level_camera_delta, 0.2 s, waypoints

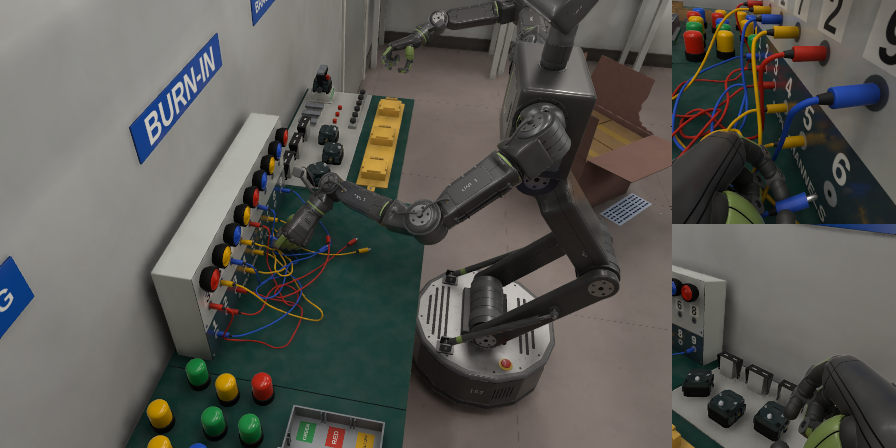R 196 793 1624, -24 82 -51, -95 -31 -4, 10, tips 18 29 106, 18 65 108, 7 43 74, -10 41 66, -21 39 59. L -163 1002 1030, -68 73 11, 18 2 98, 0, tips 18 -35 106, 20 -56 108, 7 -45 63, -10 -42 56, -22 -42 51. Base. Camera 1030, 0 67 74, 100 -1 0

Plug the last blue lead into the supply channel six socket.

R500500500500500500501t500500500i500500500m500500500r500499501l501500499 L490502501500500500499t501493497i501508496m500500500r500500500l501501501 B500500500
